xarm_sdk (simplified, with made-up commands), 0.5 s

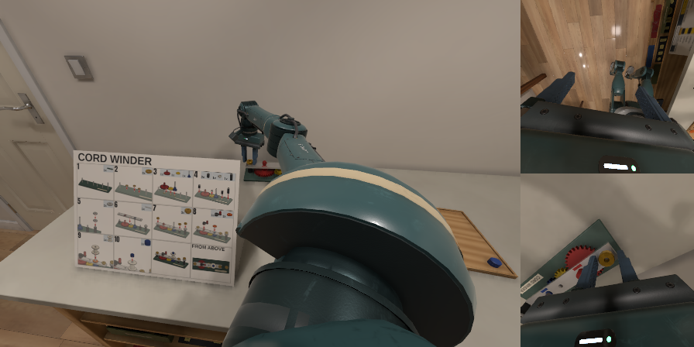R 403 -716 72, 1 1 -100, 100 -3 1, 36. L 306 294 339, 0 0 -100, 0 -100 0, 110. Base. Head -66 34. Camera 66 -81 493, 34 -75 -56, -91 -41 0
right.set_servo_cartesian([402.5, -716.0, 72.0, 179.4, -0.8, 88.5])
right.set_gripper_position(277)
left.set_servo_cartesian([305.9, 294.1, 338.5, -180.0, 0.0, 0.0])
left.set_gripper_position(850)
base.move(0.0, 0.0, 0.0)
head.move(-65.6, 34.2)

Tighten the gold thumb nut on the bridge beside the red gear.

right.set_servo_cartesian([403.2, -715.7, 72.0, 179.4, -0.5, 115.8])
right.set_gripper_position(110)
left.set_servo_cartesian([306.1, 294.2, 338.4, -180.0, 0.0, 0.0])
base.move(0.2, 0.0, 0.0)
